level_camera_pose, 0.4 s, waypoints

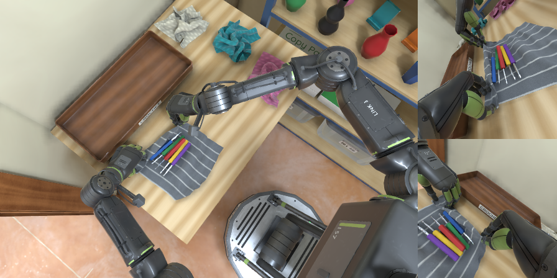R -91 876 285, -11 98 -18, -89 -2 45, 0, tips 15 39 126, 21 51 126, 4 48 126, -13 47 122, -27 49 110. L -224 917 154, -5 100 6, -42 4 -91, 29, tips 15 -25 124, 21 -69 125, 4 -68 126, -13 -69 122, -28 -71 109. Base. Camera 933, 1 97 25, 100 -1 0
R477719321489598482411498545000t500500500i500500500m500500500r500500500l500500500 L444729289495600506458504409029t500500500i500500500m500500500r500500500l500500500 B500500500

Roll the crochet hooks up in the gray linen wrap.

Rt501519493i499489496m501495497l500501500 L444730288496600506458504409029
